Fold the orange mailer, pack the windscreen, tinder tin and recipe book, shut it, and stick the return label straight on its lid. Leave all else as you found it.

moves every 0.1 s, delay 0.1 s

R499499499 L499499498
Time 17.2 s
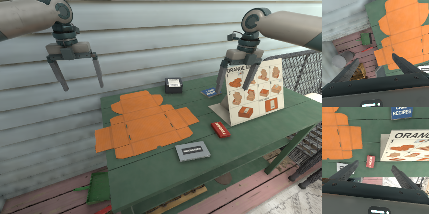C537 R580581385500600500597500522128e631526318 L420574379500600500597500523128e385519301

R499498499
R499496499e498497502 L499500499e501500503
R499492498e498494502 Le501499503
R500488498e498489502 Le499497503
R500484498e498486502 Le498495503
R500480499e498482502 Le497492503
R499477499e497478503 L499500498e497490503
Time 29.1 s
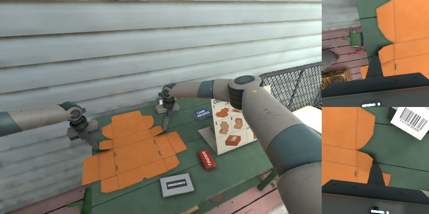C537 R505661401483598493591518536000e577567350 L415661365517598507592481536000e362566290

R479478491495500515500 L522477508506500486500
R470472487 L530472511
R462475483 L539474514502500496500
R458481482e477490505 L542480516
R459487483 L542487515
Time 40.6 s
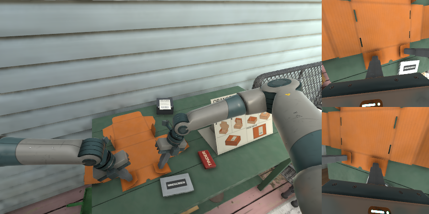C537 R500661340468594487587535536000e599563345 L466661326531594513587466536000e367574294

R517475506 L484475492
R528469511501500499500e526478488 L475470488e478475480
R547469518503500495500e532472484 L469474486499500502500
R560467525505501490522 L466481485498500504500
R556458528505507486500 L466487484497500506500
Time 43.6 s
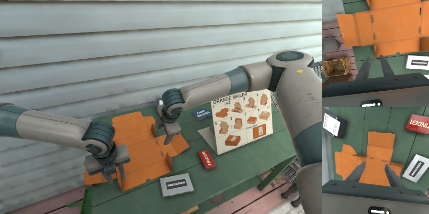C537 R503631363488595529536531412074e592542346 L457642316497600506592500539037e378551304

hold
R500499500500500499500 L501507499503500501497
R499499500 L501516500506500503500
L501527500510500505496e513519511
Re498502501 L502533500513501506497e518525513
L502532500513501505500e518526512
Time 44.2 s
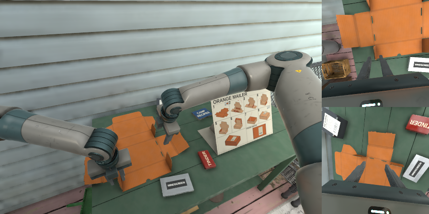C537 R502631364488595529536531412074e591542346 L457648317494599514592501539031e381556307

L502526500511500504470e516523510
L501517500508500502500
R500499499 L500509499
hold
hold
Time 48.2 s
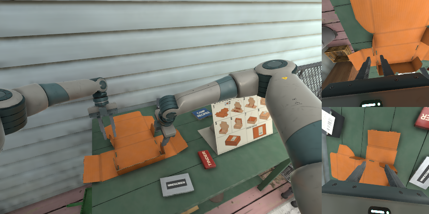C537 R500642369488595528537530412072e588549348 L434641372511595470592501538036e396553316

hold
hold
R502509498
L500500500
hold
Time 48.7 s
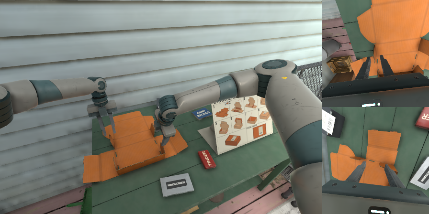C537 R500642370488595528536530412072e588549348 L433642376508598481592500538036e393551314

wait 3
L500500500
hold
hold
L500500499
hold
hold
L499508501497500498500
L498516503494500497495
L498526505490500496500
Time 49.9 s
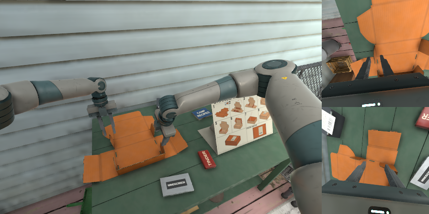C537 R500642370488595528536531412072e588549348 L432644376509597479592500538031e395554315

L497532506487501495500
L498532506487501495500
L498529505489501495469
L499520502492500496500
hold
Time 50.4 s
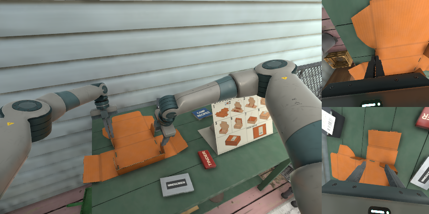C537 R500642370488595528536531412072e588549348 L431653379515592464593499537002e412570321

L498513498
hold
L498512498502500502500
L498510497506500504500
L499508496509500505500e457477489
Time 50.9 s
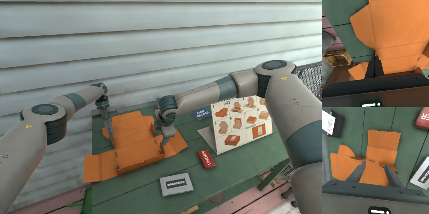C537 R500642370488595528536531412072e587549349 L431653380515592463593499538002e414571322

L499505495513500507500
L501502493517499511500
L502498491520499513500
L504495488523499516500
L506491486527498518500
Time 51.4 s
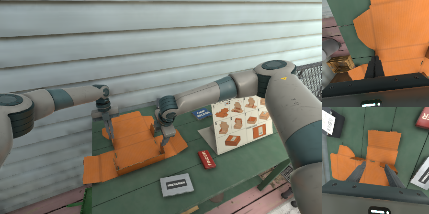C537 R500643370488595528536530412072e588549348 L432653378503598483592504538003e397557316

L507490484530497520500
L508491482532496522500
L509492479534495522500e508464499
L511493479536495523500e512488504
L512495477539494523500e520513511
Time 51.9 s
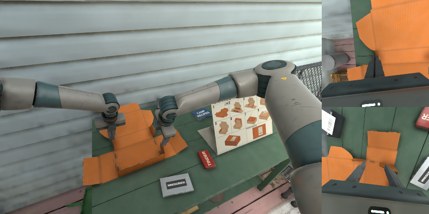C537 R500643370488595528536531412072e588549348 L434649372473594522587514547002e395540314

L513498477541493523500e528538517
L513501477542491522500e541550522
L513505478541491520500e552559524
L511508480538493516500e555557520
L509510482534497512500
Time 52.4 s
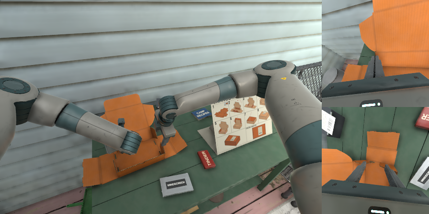C537 R500643370488595528536531412072e587549349 L439647365444557560577511562003e411555322

L506511485527499508500
R500511498497500498500 L504512489520501505500
R497516498487500494500
R495519498478501490497
R493521497475501489500
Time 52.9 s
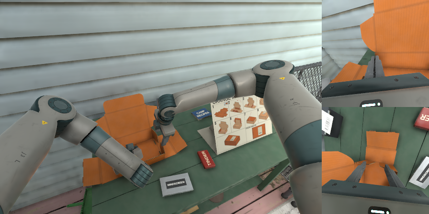C537 R499644371492598519537521410069e583549351 L441647361438532572576503565003e422568325

R493519496479501491492
R496517494486500495500
R498514494
R500516496
R500517497498500499500 L498508502498501496527
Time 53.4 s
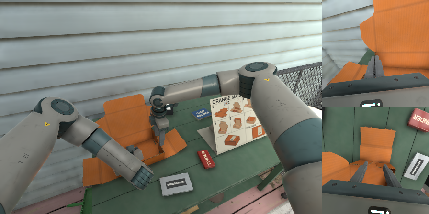C537 R498646370499600501537502407059e576552353 L441647361438531572576502565003e423568325

R500519497
R501520497498500498495 L498502503498501496500
R501520496 L500484500495500496500
R502521496 L499470498489501493500e476458498
L492461493479503487500e449434488
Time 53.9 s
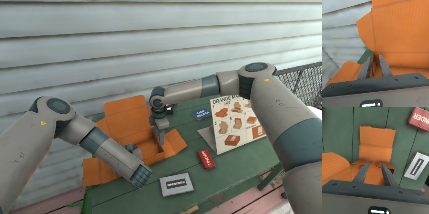C537 R498647370500600501537501407049e577552352 L441646361440537571577502564030e419564324

L484463486470507480496e421422473
R501518496499499499500 L475476478464511474500e397428455
L470490471461514470497e383442437
L466501465460515467500e380459422
L466504462460516465496e389473414
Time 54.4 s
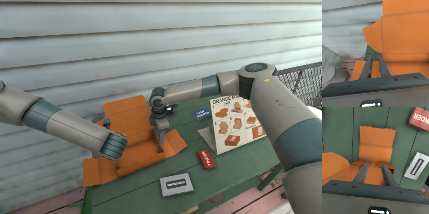C537 R498647370499600501537501407049e577552352 L433638355461575554584505555023e394543315

L466504462462515465500
L466503464465514466500
L463505467471512468489e434518427
L454512468481510471500e440532426
L448524471490507475494e446539426
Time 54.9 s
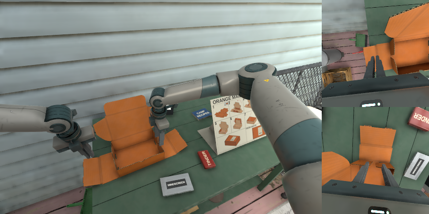C537 R498647370499600501537501407049e577552352 L418640339508599512591488539006e354540280

L450541475497504482500
L461552482501501488500
L478553490
L490544496501500497500
L498528499
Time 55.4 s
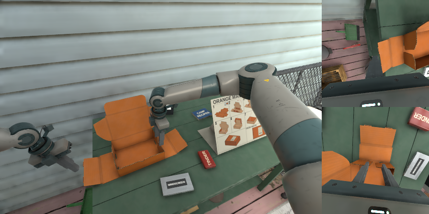C537 R498647370499600501537501407049e578552352 L405657333526596510589472536000e344554264

L500515500
hold
hold
hold
hold
hold
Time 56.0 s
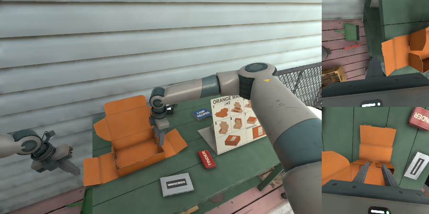C537 R498647370499600501537501407049e577552352 L404661333526596510589472536000e344556264

hold
L502499502
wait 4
L511499497501498498500
L521498494503496495500
L528498496505496488500e494508488
